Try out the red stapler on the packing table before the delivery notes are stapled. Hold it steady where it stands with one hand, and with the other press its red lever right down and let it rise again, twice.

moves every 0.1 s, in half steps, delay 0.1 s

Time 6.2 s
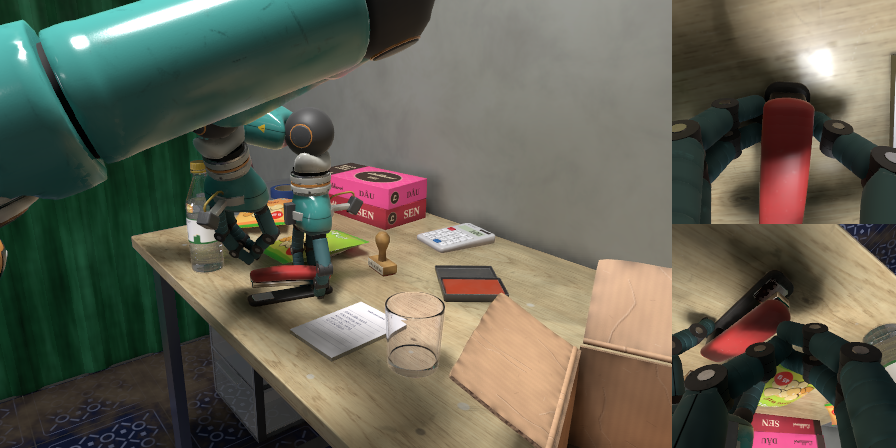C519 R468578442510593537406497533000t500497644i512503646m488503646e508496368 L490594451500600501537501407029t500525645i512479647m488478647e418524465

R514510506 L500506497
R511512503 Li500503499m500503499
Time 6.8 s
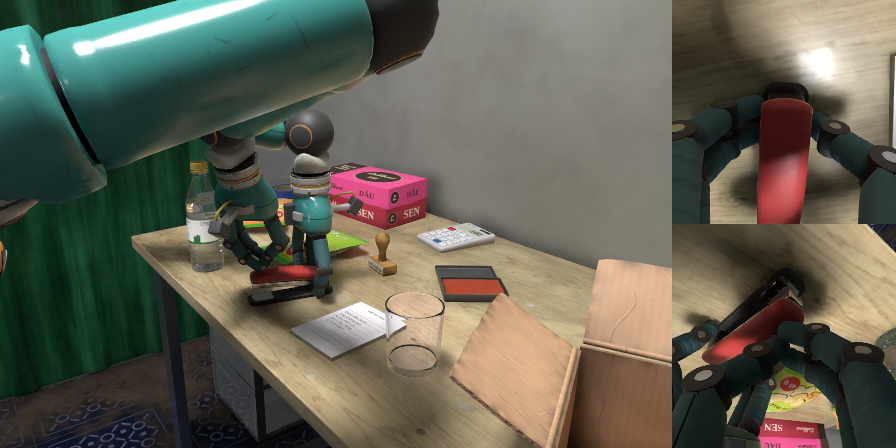C519 R471582443510593537406497533000t500496644i512504645m488504646e509499368 L490595450500600500536500407027t500522645i512478646m488478646e418524465

R497534500499500501500m500499500
R499534499e500514508
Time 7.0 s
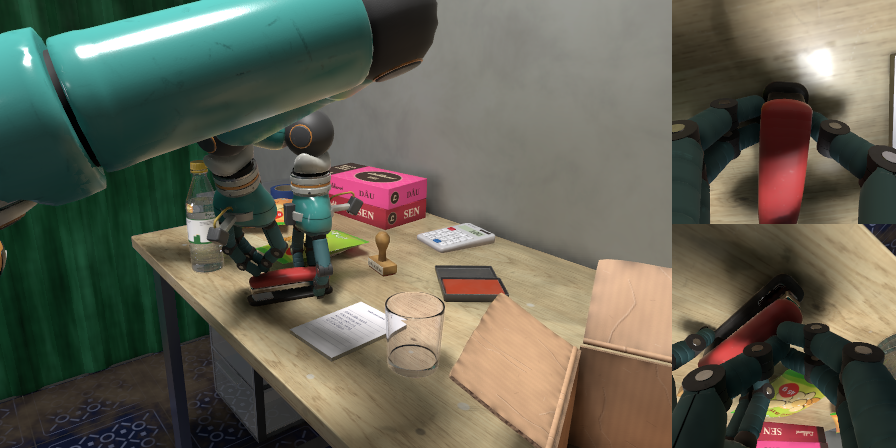C519 R470584443509593537406497533000t500496644i512503644m488504646e509501369 L490595450500600500536500407027t500522645i512478646m488478646e418524465

R500532500e497512511
R501532499t500509496i500496500m500493497
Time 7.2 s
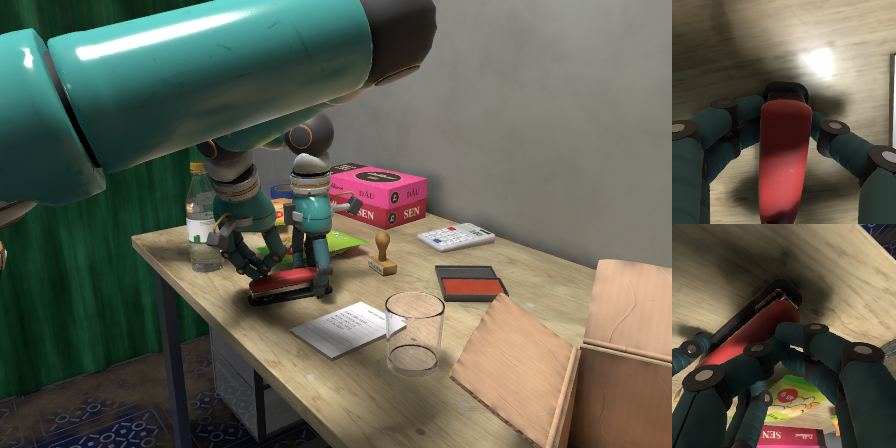C519 R470585444509592537405496532000t500496644i512502643m488504646e509501369 L490595450500600500536500407027t500522645i512478646m488478646e418524465

R503534497t500517490i500489496m500486492
R503534497t500523487i500485494m500482490
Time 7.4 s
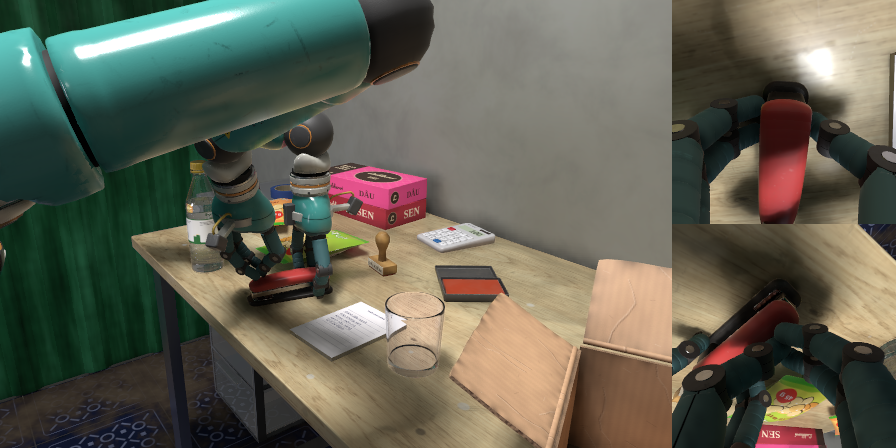C519 R470585444509592537405496532000t500496644i512501643m488504646e508501370 L490595450500600501536500407027t500522645i512478646m488478646e418524465

hold
Rt500520488i500487496
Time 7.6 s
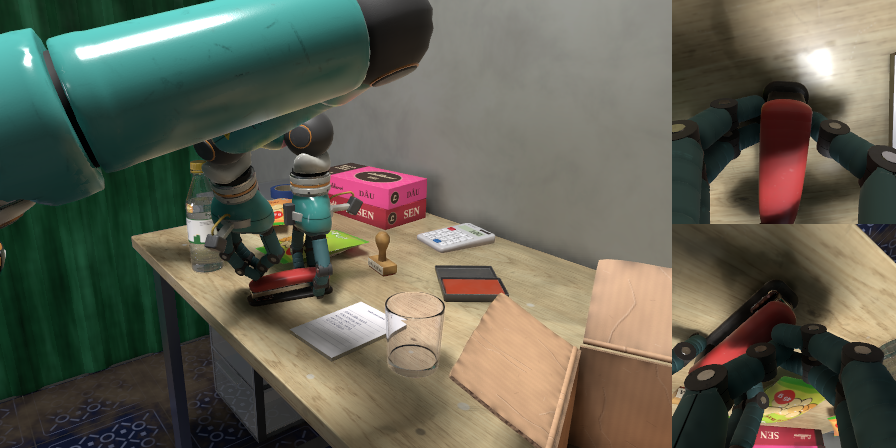C519 R469586444509592537405496532000t500499643i512500641m488502645e508502370 L490595450500600500536500407027t500522645i512478646m488478646e418524465

hold
R508526494
R510520493
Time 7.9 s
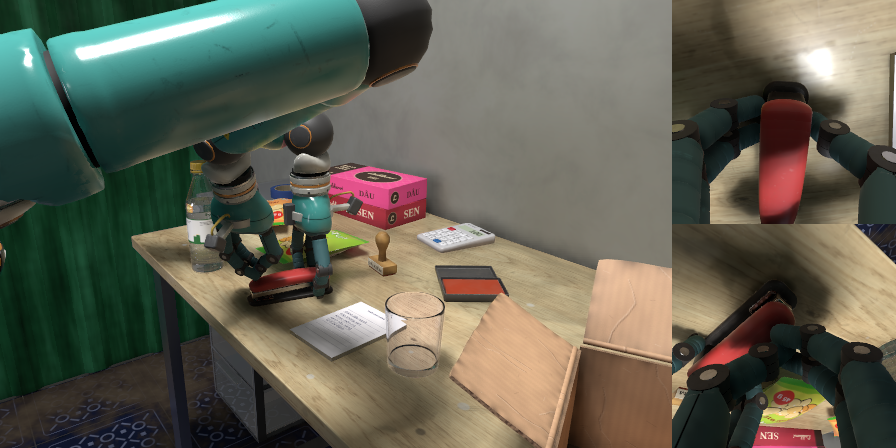C519 R469586444509592537405496532000t500500643i512499641m488502645e508502370 L490595450500600500536500407027t500522645i512478646m488478646e418525465

R511512494
R511500494
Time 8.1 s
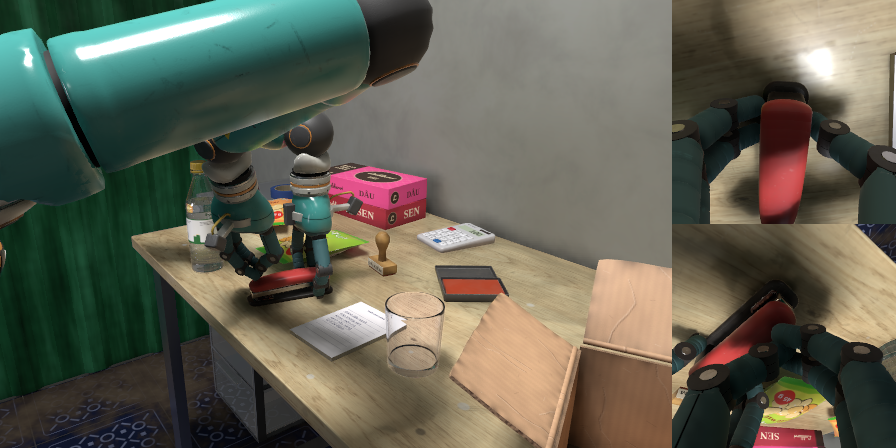C519 R469586444509593537405496532000t500500642i512500642m488502645e508502370 L490595450500600500536500407027t500522645i512478646m488478646e418524465

R513488496
R513480499
